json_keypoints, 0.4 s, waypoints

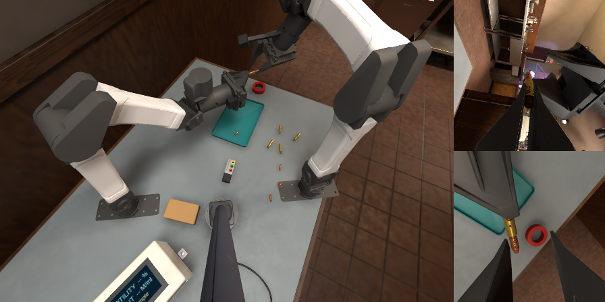R 416 -150 225, 32 24 -92, 84 37 39, 44. L 393 -115 212, 41 -91 -4, 0 -4 100, 9. Camera -96 -6 626, 47 -5 -88, -10 -99 0
{"right": {"points": [377.1, -179.1, 335.2, 388.9, -162.2, 212.8, 442.4, -138.6, 237.7]}, "left": {"points": [344.6, -5.6, 216.9, 393.3, -115.8, 226.8, 393.2, -114.6, 198.2]}}

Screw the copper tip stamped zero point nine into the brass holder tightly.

{"right": {"points": [354.1, -187.4, 329.3, 389.3, -160.5, 213.4, 436.8, -139.5, 250.1]}, "left": {"points": [338.2, -9.4, 236.3, 390.9, -117.6, 242.1, 377.6, -122.9, 228.2]}}
